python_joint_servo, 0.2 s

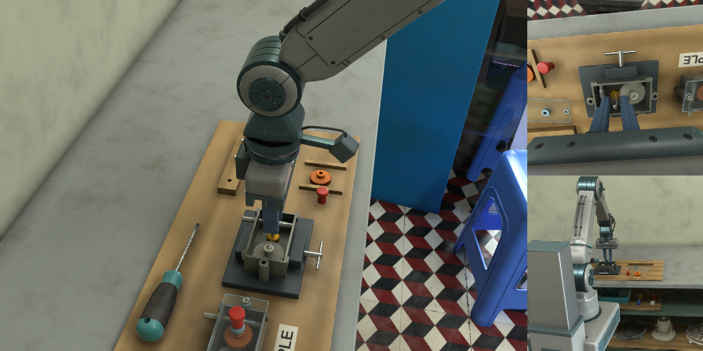R joints -2 35 4 100 -3 46 0, 582 50 893, 0 1 -100, -14 99 1, 16. Torso joints 492. Camera 414 541 1438, 26 -70 -67, -94 -34 -1
arm.servo_j([-0.038, 0.604, 0.074, 1.740, -0.049, 0.797, -0.003])
arm.gripper.move(0.016)
torso.move(0.492)

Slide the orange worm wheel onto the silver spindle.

arm.servo_j([-0.036, 0.581, 0.076, 1.731, -0.047, 0.828, -0.005])
